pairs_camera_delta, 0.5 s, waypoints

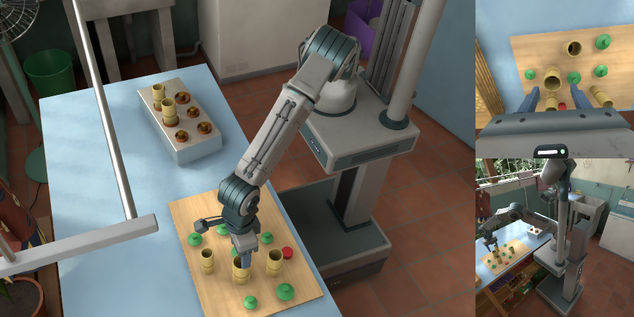R 7 224 1100, 2 67 74, -35 -69 63, 62. Base. Camera 1896, 0 -67 -74

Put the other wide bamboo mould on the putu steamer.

position x=+2 y=+15 z=+7 rotation rx=-0.2 ry=-0.1 rz=+0.5 | base forward=+0 left=+0 turn_left=+0.0
